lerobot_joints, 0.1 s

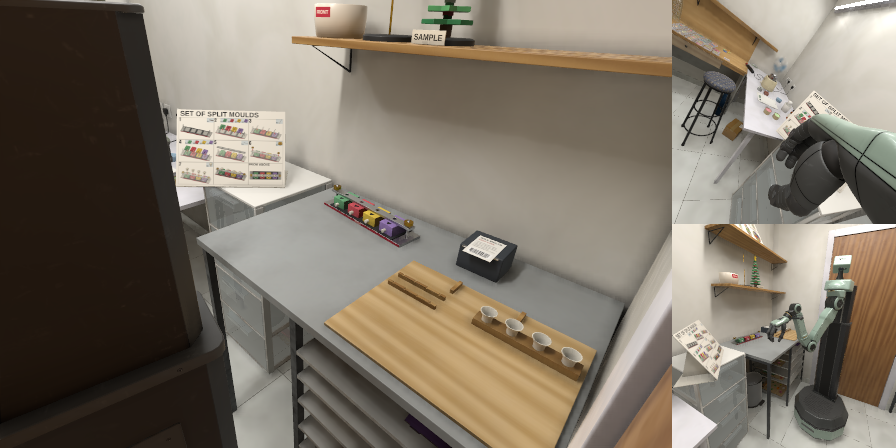R joints 24 26 131 6 -110 -3, 591 -184 202, 19 -6 -98, 94 -29 20, 37, tips 19 28 148, 31 84 150, 9 84 150, -13 48 80. Torso joints 594. Base. Camera -486 -58 594, 72 -50 -48, -56 -83 3
{"j1.pos": 24.1, "j2.pos": 26.4, "j3.pos": 131.4, "j4.pos": 5.7, "j5.pos": -109.5, "j6.pos": -2.7, "grip.pos": 32, "thumb_x.pos": 19.1, "thumb_y.pos": 28.1, "thumb_z.pos": 148.2, "index_x.pos": 30.8, "index_y.pos": 84.2, "index_z.pos": 149.5, "middle_x.pos": 8.6, "middle_y.pos": 83.5, "middle_z.pos": 149.8, "ring_x.pos": -13.3, "ring_y.pos": 48.1, "ring_z.pos": 79.7, "t1.pos": 593.8, "forward.pos": 0.0, "left.pos": 0.0, "turn_left.pos": 0.0}

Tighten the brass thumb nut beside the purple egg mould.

{"j1.pos": 24.1, "j2.pos": 26.3, "j3.pos": 131.5, "j4.pos": 5.7, "j5.pos": -109.5, "j6.pos": -2.7, "grip.pos": 32, "thumb_x.pos": 19.3, "thumb_y.pos": 27.8, "thumb_z.pos": 148.3, "index_x.pos": 31.0, "index_y.pos": 84.4, "index_z.pos": 149.5, "middle_x.pos": 8.6, "middle_y.pos": 83.5, "middle_z.pos": 149.8, "ring_x.pos": -13.2, "ring_y.pos": 48.1, "ring_z.pos": 79.8, "t1.pos": 593.8, "forward.pos": 0.0, "left.pos": 0.0, "turn_left.pos": -4.7}
